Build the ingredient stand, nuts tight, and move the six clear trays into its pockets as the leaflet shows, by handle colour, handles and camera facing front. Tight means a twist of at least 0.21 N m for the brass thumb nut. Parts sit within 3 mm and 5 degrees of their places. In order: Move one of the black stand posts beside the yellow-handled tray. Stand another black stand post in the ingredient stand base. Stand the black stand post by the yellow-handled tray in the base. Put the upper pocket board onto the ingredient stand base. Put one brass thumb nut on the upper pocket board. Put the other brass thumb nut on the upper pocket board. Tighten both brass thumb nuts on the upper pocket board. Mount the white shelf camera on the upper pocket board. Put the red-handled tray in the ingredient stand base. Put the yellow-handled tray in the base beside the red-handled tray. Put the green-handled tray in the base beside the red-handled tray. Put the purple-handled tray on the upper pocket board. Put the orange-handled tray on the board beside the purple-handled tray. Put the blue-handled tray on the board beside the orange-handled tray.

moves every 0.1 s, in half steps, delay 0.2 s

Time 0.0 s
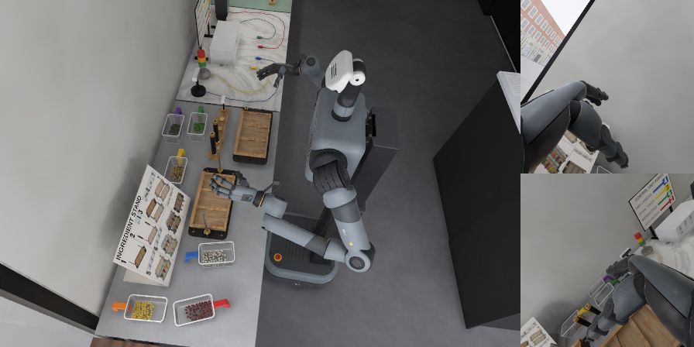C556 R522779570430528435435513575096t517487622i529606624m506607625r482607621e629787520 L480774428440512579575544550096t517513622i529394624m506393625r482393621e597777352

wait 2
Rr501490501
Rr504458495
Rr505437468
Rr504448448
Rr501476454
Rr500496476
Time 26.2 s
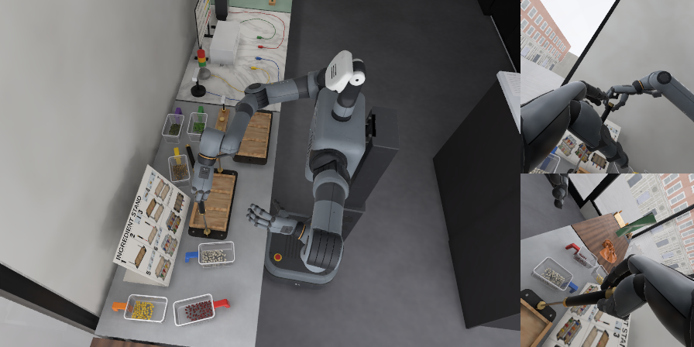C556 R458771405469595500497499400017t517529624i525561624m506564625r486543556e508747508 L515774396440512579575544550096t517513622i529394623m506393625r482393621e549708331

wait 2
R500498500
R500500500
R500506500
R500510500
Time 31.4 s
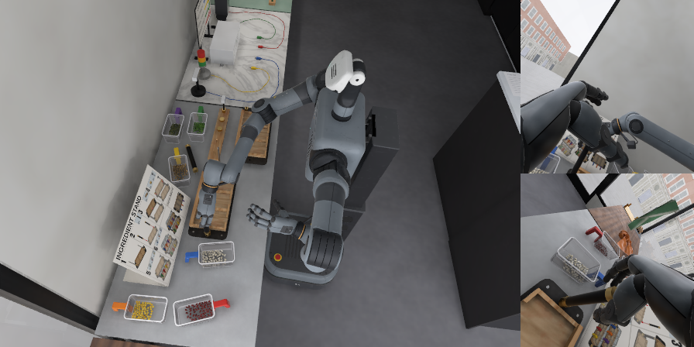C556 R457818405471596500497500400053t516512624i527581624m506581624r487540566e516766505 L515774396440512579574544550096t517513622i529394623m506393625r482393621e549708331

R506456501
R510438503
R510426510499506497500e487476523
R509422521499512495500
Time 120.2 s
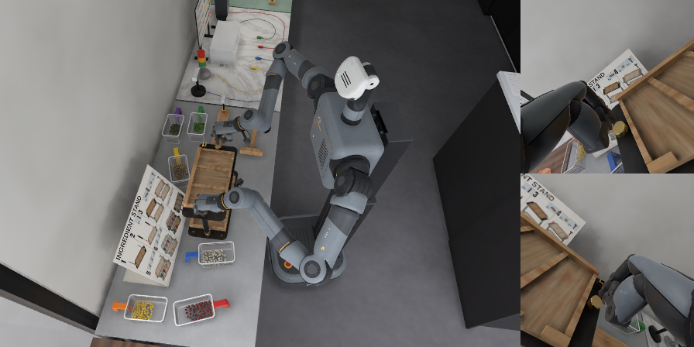C556 R466800489474597503404474511000t524544581i524548624m506544575r487540567e538741566 L457800405474597503596526489000t524456581i523453624m506456575r487460567e556765336

L502498501i500500501
R503502502
L500500500i500501500
hold
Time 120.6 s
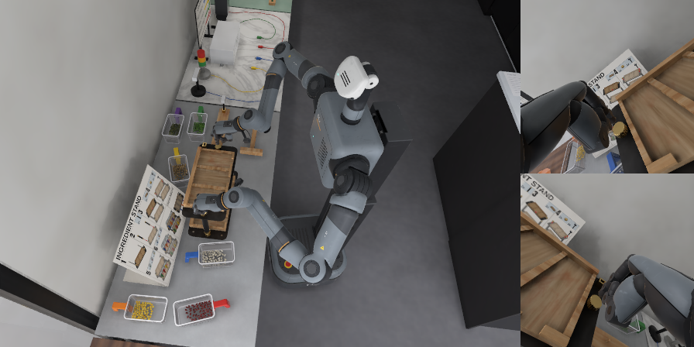C556 R467800489474597503404474511000t524544581i524548624m506544575r487540567e539741567 L457800405474597503596526489000t524456581i524452624m506456575r487460567e555765336

hold
R471518507 L530518496
R448536510 L553538491
R475538504 L526540494
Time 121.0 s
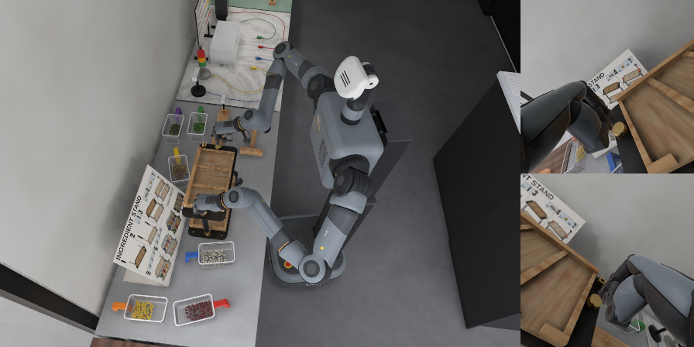C556 R462803490474597504404474511000t524544581i524548624m506544575r487540567e538742566 L461803405475597503596525488000t524456581i523453624m506456575r487460567e557766335

R512530500 L487532499
R520518509 L479518493
R517508519 L484506484
R520506521 L479504476i501494503
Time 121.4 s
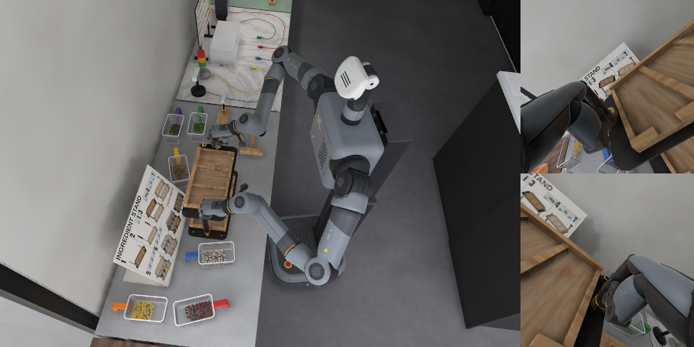C556 R462808491474596503404473511000t524544581i524551625m506544575r487540567e538745566 L461808404474597503596526488000t524456581i523458622m506456575r487460567e560768336

R524504511i500495498 L473504482i501492504
R525504500i499494498 L469502494
R525504489i499493498 L468502507i501490504
R524502479i499493498 L473502524i501486506
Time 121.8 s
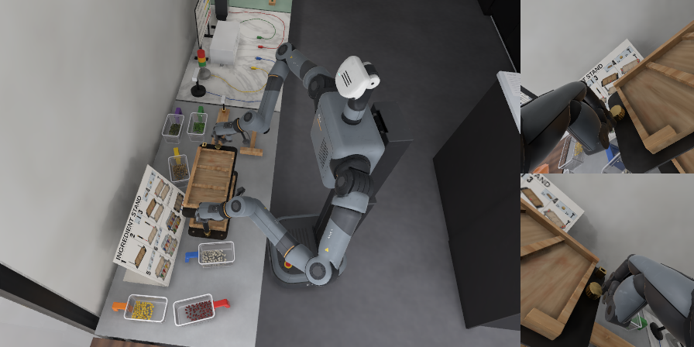C556 R467808495473596504404473512000t524544581i524551625m506544575r487540567e542742568 L457808400474597502596526489000t523457581i523462620m506456575r487460567e559767335

R517500470i500494498e488510493 L481502533i501486506e474506517
R506500462 L494500538i501491503
R498496467 L501498526i500496501
R507484476 L489484515i500501500
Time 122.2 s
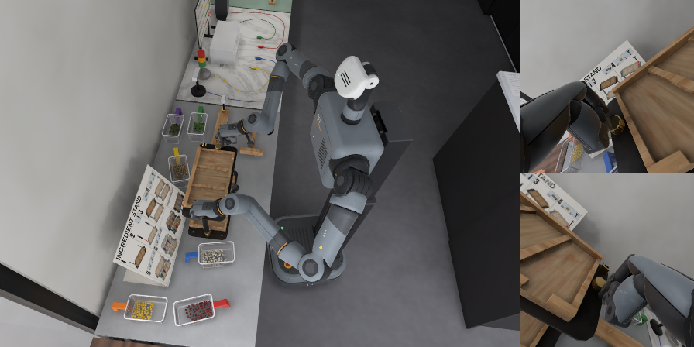C556 R471809491474597504404474512000t524543581i523543622m506544575r487540567e541744567 L453808406475597503596526488000t524456581i524448626m506456575r487460567e554768338

R514470487i500501501 L481472501i500504499
R490462501i500501501 L508462493i499506498
R456464512i500501500 L544464491
R438494516i500501500 L564496488
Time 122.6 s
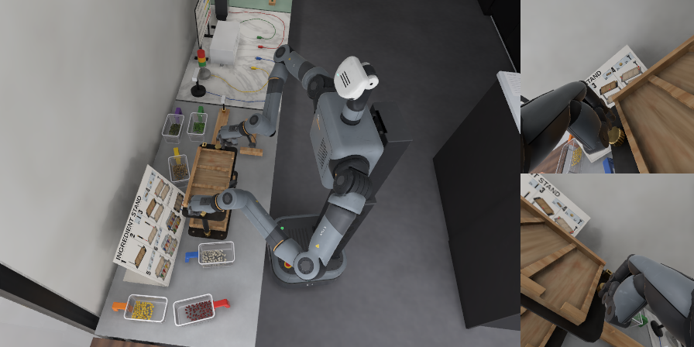C556 R471803488474597503404474511000t524543581i523546623m506544575r487540567e540743567 L452803406474597503596526488000t524456581i524451625m506456575r487460567e553767338

R442526513 L561528489i500501500
R474536506i500499500 L525540493i500501500
R512532500e503510499 L485534498e493506508
R520520509i500499500 L476518493
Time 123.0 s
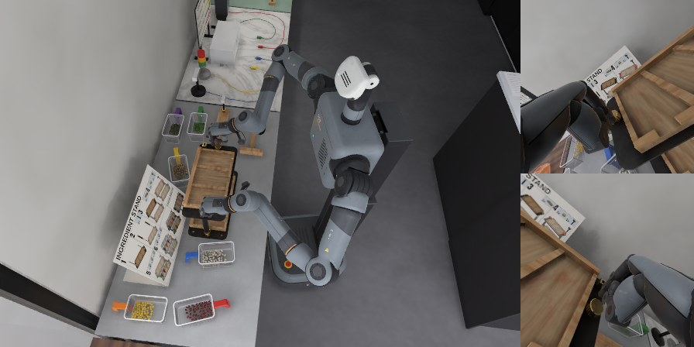C556 R460806490474597503404474511000t524544581i523547624m506544575r487540567e537745565 L463806404474597503596526489000t524456581i524452624m506456575r487460567e562768335

R516508521i500499500 L484504484
R520506521i500496499 L481504477i501493503
R524504511 L473504482
R527504501 L468502496i501491504
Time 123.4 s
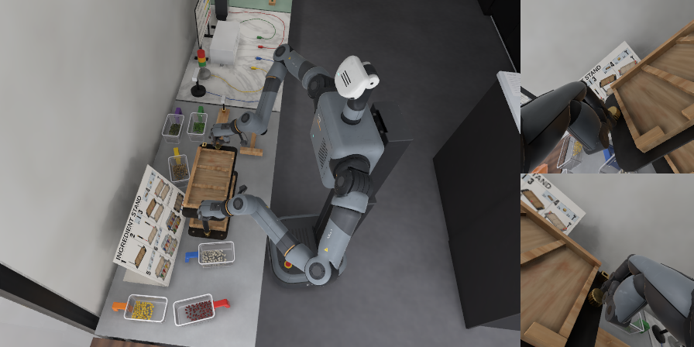C556 R464808494474596504404473511000t524544581i524552625m506544575r487540567e540743567 L460808402474597503596526488000t523457581i523460621m506456575r487460567e560767335

R526504492i499494498 L467502509i501490504
R523502481i499492497 L474502525i501489504
R520502470i499491497 L484500532i501491503
R511500460i499493497 L498500531
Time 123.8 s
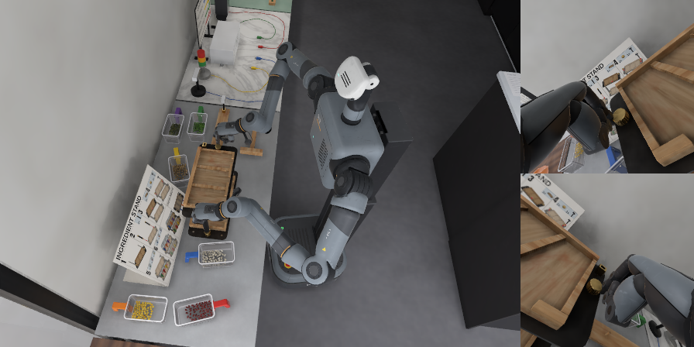C556 R469809495474596505404474512000t524544581i524551625m506544575r487540567e543742568 L453808402474597502596526489000t523456581i524451624m506456575r487460567e556767337

R508496454i499492497 L504498521
R511484460i500494498 L491486504i500502499
R513472482i500496499 L480472495i500504499
R488464505i500501500e495472504 L506464497
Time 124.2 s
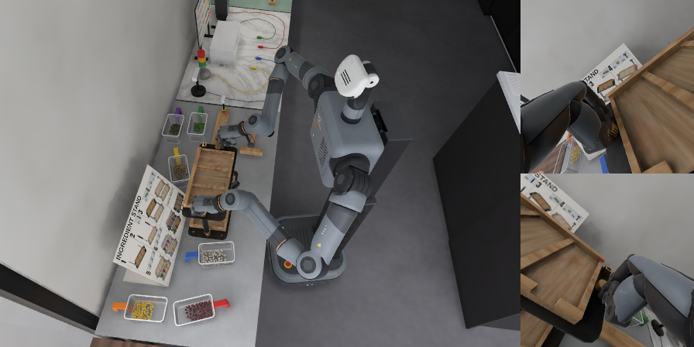C556 R472807488474596503404474511000t524544581i523544622m506544575r487540567e540746566 L452807407474597503596526488000t524456581i524450625m506456575r487460567e553769339

R462462518i500502501 L539462499
R471474515i500502501 L537474500
R491490504 L514490496
Ri500501500 L499502497
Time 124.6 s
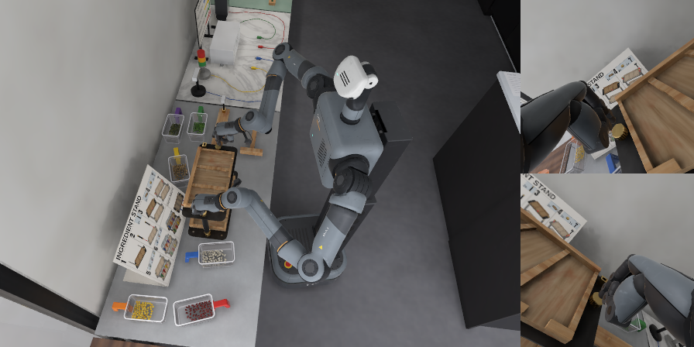C556 R467800490474597503404474511000t524544581i523546624m506544575r487540567e539741567 L457800406474597503596526489000t524456581i524452624m506456575r487460567e556766336

hold
L499500502
Ri500501500
R486510504 L519508495
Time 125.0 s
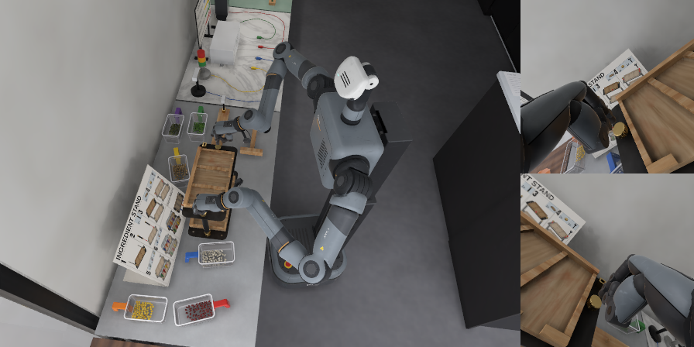C556 R466800489474597503404474511000t524543581i523547624m506544575r487540567e539741567 L456800406475597503596526489000t524456581i524452624m506456575r487460567e555766336

R457528508 L546528487e539502483
R458538506 L541540489e537506487
R496536500 L503538499e507512504
R519526504 L478526499
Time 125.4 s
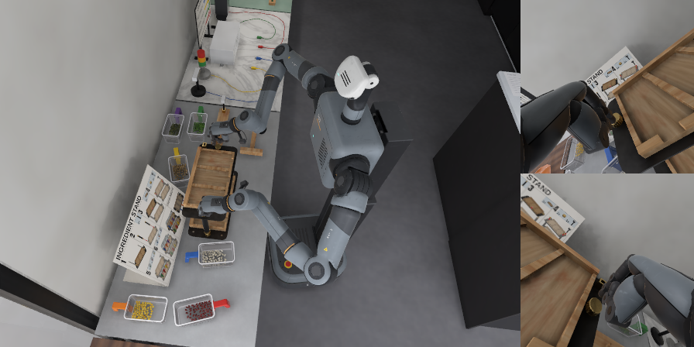C556 R460805490474597504404474511000t524543581i523547624m506544575r487540567e537744565 L463805404474597503596526489000t524456581i524452624m506456575r487460567e561766334

R518512517 L481510489
R519506523 L484504479
R522504517 L478504478i501493503
R527504506i500497499 L470502488i501492503
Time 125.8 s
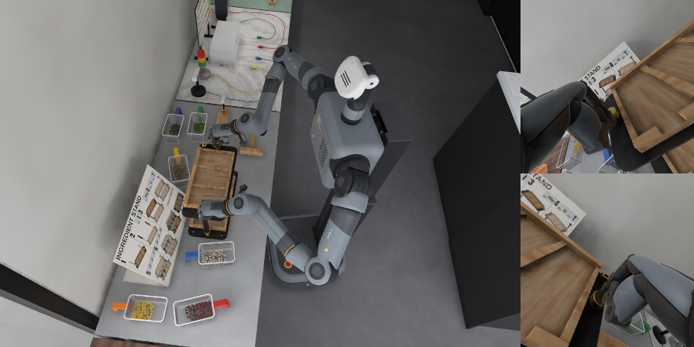C556 R464808494473596504404473512000t524544581i524551625m506544575r487540567e540744567 L460808402474597503596526488000t523457581i523459621m506456575r487460567e561767335

R526504494i500496499 L467502497i501490504
R525504484i500495499 L471502515
R520502472i500495498 L477500528i501493502
R511500465i500496498 L490500534i500495502
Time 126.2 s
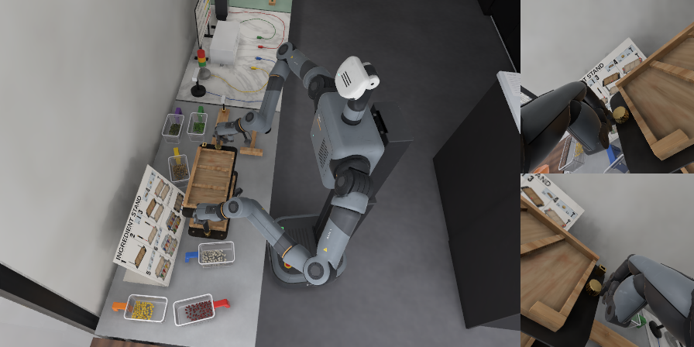C556 R469809495474596504404474512000t524544581i524548624m506544575r487540567e543742568 L454808400474597502596526489000t523457581i523453624m506456575r487460567e557767336

R504500461 L503500531i500498501
R503490470i500502501e484512488 L499492518i500499500
R515476481i500504502e494492499 L482476508
R505466496i500503502e499478506 L491466500i500503499
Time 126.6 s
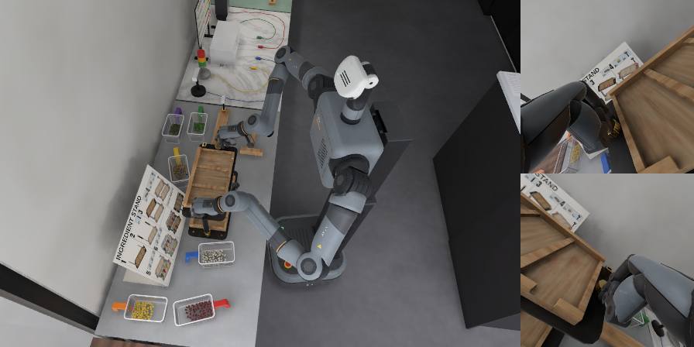C556 R471808489474596503404474512000t524544581i523543622m506544575r487540567e540746566 L453808407474597503596526488000t524456581i524449625m506456575r487460567e554769339

R471462511i500503501 L526460494
R446478518i500502501 L556478490
R437512515 L568512486i500501500e550494473
R456534509 L547536486
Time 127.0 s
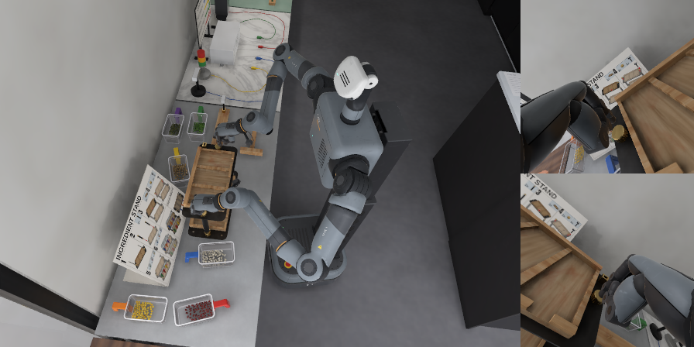C556 R465802490474597503404474511000t524544581i523547624m506544575r487540567e539742566 L457801406474597503596526489000t524456581i524452624m506456575r487460567e556766336

R493536508 L503538490
R518526513 L478526490i500501500
R523512520 L478512485
R523504520 L480502482
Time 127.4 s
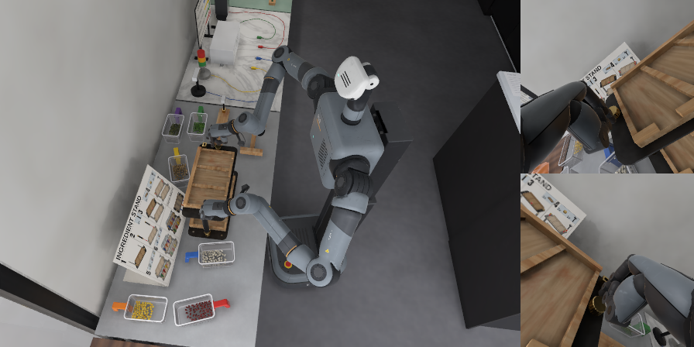C556 R462808492474597504404474511000t524544581i524549624m506544575r487540567e539745566 L461808403475597503596526489000t524456581i523456623m506456575r487460567e561767334

R526502510 L474500485
R526500499i500496499 L466500495i500495502
R524502491i500495498 L466500508i500495502
R522500482i500494498 L475500520i500494502
